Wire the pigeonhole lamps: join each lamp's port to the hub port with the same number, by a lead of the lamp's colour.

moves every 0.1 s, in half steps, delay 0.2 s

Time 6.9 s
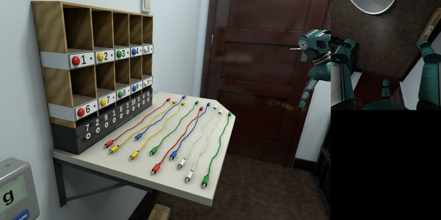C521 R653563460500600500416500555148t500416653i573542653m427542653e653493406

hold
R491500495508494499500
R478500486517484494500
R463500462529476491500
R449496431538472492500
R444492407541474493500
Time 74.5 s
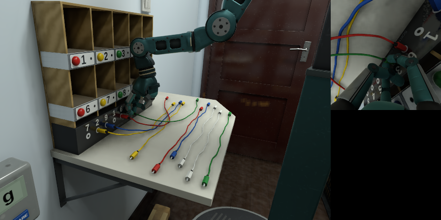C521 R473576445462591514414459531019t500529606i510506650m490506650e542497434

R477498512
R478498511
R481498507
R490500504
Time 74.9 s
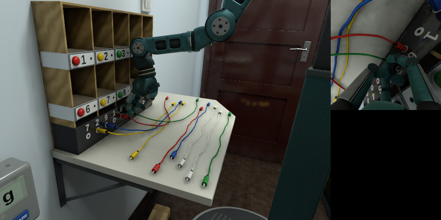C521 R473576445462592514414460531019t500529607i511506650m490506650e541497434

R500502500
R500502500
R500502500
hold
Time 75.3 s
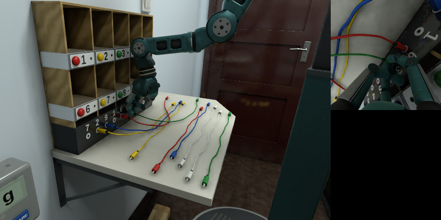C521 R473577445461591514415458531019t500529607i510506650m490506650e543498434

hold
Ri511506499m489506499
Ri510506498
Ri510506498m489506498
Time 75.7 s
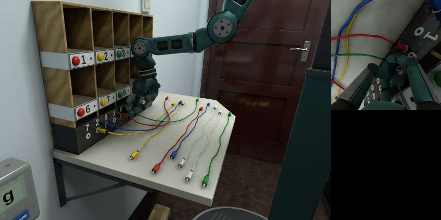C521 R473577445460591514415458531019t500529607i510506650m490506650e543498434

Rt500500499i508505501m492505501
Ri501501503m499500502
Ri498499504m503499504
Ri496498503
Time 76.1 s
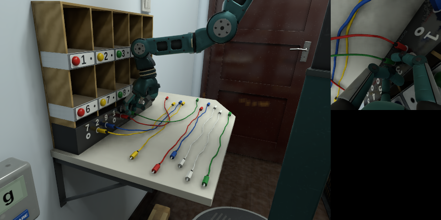C521 R473577445460591514415458531035t500529607i520512648m480512648e543498434

Ri496498502m503498502
Rt500500501
hold
hold
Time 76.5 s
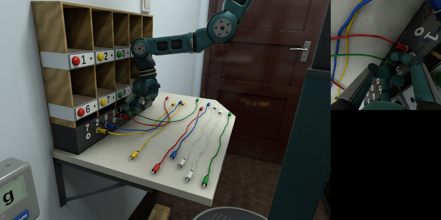C521 R473577445460591514415458531032t500529606i519511652m482511652e543498433

R516478492
R531458478499494498500
R540456447499470494500
R539462418496446490500
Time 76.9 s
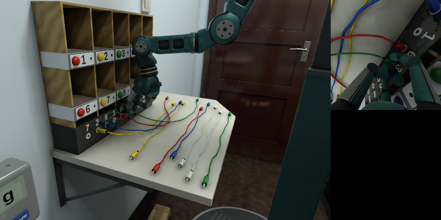C521 R475574444461591514415458531030t500529607i517510653m482510653e545499433

R528476408494430494500
R511490411493424500500
R499498418494422506500
R494498422495422510500
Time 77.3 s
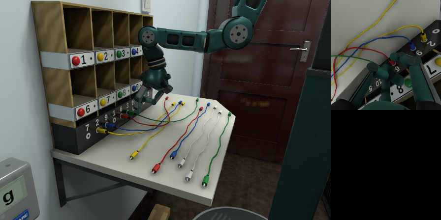C521 R482567426462592495408462494030t500529607i517510653m482510653e553502429

R495498423494422513500
R494496422492422514500
R495490416492424514500
R498482412491428512500
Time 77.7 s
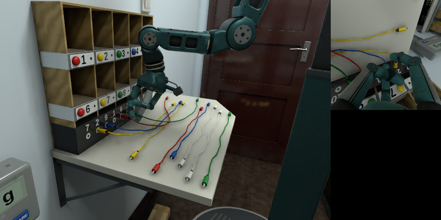C521 R481566408466589469430454446030t500529607i517510653m482510653e554502426

R501478425492444510500
R502478442491464505500
R503484467493484504500
R503494489497496502500
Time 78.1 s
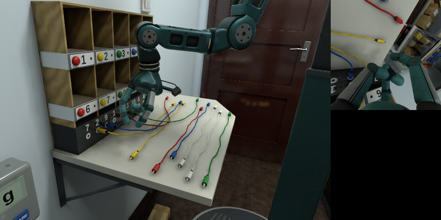C521 R481562390478584451466446423030t500529607i517510653m482510653e552501422

hold
hold
hold
R498510501e498510501
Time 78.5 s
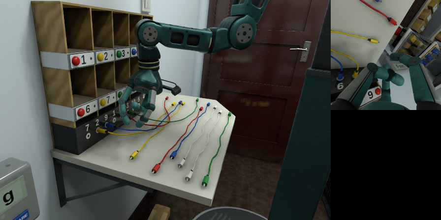C521 R482561388479583448470444423030t500529607i517510653m482510653e552501422

R500526500e498526501
R500540500e500538500
R500548500e500542500
R501550502e498542501
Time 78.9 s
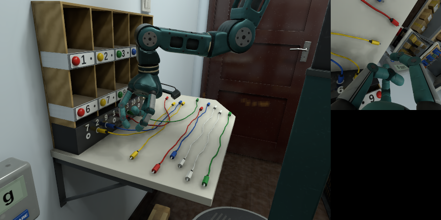C521 R482565388479583448469444423030t500529607i517510653m482510653e552504422

R501544502e500540500
R500530500e500540500
R500512500e500528500
R500502500
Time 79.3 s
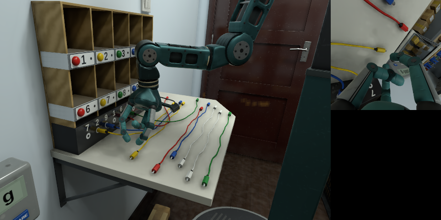C521 R482575388479583448469444423030t500529607i517510653m482510653e552513422

hold
hold
hold
R503518505505496497500
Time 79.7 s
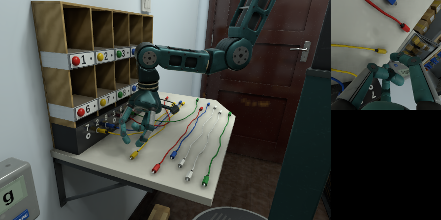C521 R482576388479583448469444423030t500529607i517510653m482510653e552516422

R505534509510492496500
R504540507508494498500
R500538504
R501528502
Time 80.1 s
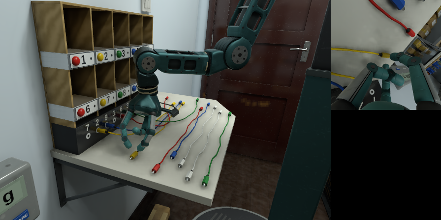C521 R482581389483585451471448420030t500529607i517510653m482510653e551516421

R500514500
R500506500
Rm501500500
hold
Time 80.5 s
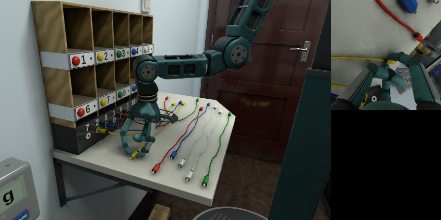C521 R482585389483586451471448419030t500529607i517510653m483510652e550515421

Rm501499500
hold
R500502500i499499500
R502498499
hold
Ri501500500m499500500
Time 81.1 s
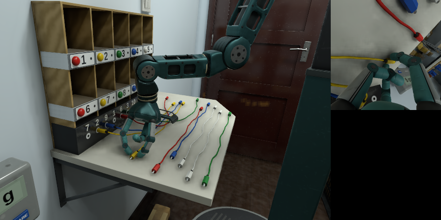C521 R482585389483586451471448419030t500529607i517510653m483510653e550515421

hold
hold
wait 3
Ri483490493m517490493
Ri478488487m522488487
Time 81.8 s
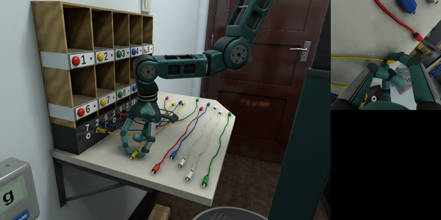C521 R483585389483586452471449419030t500529607i517510653m483510653e550516421

Ri479488486m521488486
Ri479488485m521488485
Ri479488485m521488485
hold
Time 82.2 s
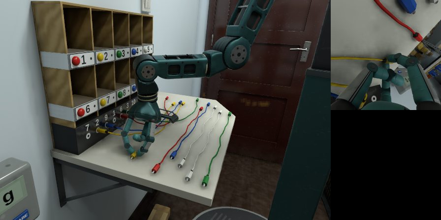C521 R483585389483586451471449419020t500529607i511506650m489506650e550516421

hold
hold
Rt500500499
hold
hold
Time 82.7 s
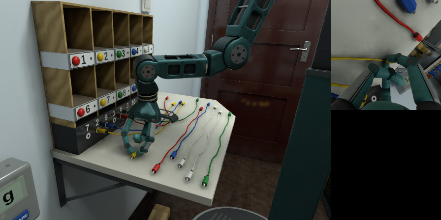C521 R482585389483586451471449419020t500529606i511506650m489506650e550516421

R500498500
R500494500
R500480500
R498464501500502500500
R485448498503520501500
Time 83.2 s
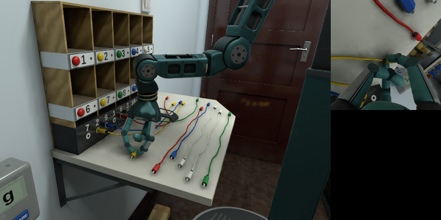C521 R483584389483586452471449419020t500529606i511506650m489506650e550516421

R474442495506542499500
R471454492502558496500
R476470491500568496500
R480480494500570496500
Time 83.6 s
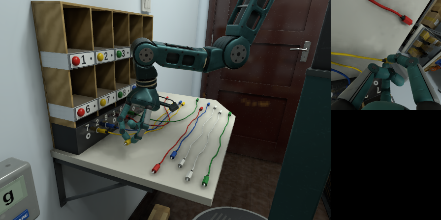C521 R478573389473587458454451426020t500529606i511506650m489506650e549515420

R479488496500570496500
R477494497498570497500
R476498499498572497500
R474504500498572497500
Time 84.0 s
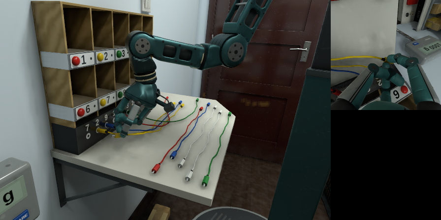C521 R473569388458588477422452460020t500529606i511506650m489506650e546514417

R472506501498570497500
R468512501500568496500
R462516502502564496500
R459518506503548498500
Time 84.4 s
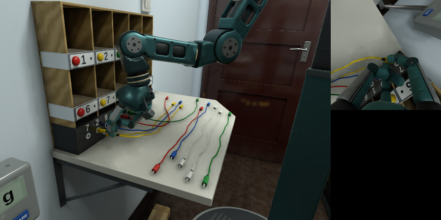C521 R467570388454589499411454506020t500529606i511506650m489506650e541511414

R463518509504528500500
R476510507503514501500
hold
hold
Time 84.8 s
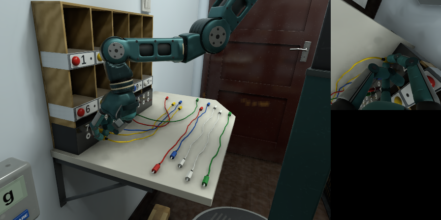C521 R459574390458589516417455532020t500529606i511506650m489506650e530504410

hold
hold
hold
R485508507491498501500
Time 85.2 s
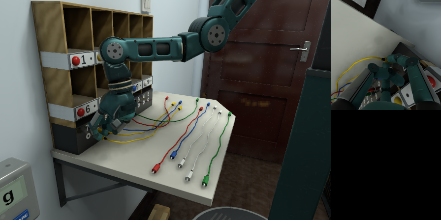C521 R459574390458589516417455533020t500529606i511506650m489506650e529503410

R475516513482498502500
R477512512486500499500
R484504508
R485498507
